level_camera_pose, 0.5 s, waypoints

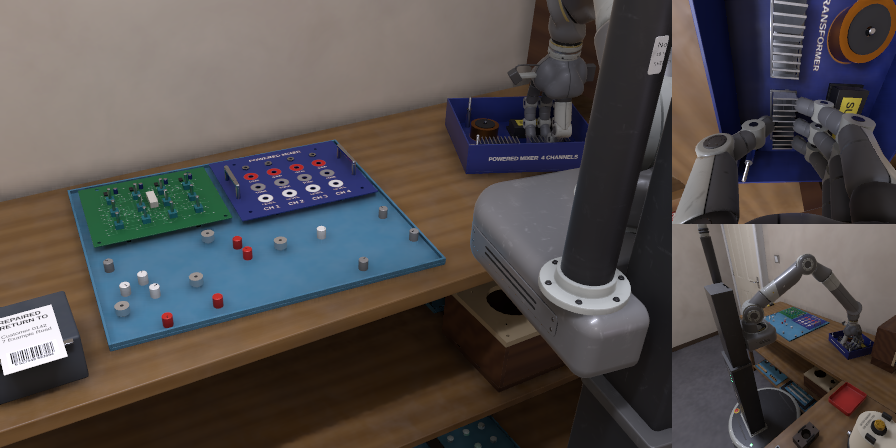R 432 703 1406, 1 100 6, -7 -6 100, 23, tips 0 -24 175, 30 22 177, 0 22 177, -30 22 178. Base. Camera 1549, 0 55 84, 100 0 0
R608676601501600506493494600023t500500500i500500500m500500500r500500500 B500500500

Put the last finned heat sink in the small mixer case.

R608677601502600506493495600029t500497500i500503500m500503500r500503500
